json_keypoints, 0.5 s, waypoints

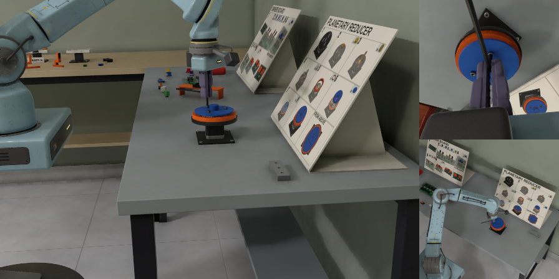R 556 -97 107, 1 0 -100, 65 76 0, 3. Camera 469 -1267 349, 8 95 -29, 100 -9 -2
{"arm": {"points": [555.1, -97.2, 226.9, 548.5, -106.2, 106.9, 563.8, -88.5, 107.0]}}

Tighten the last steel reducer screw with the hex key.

{"arm": {"points": [556.1, -99.3, 233.3, 555.4, -108.9, 113.2, 558.5, -89.1, 113.3]}}
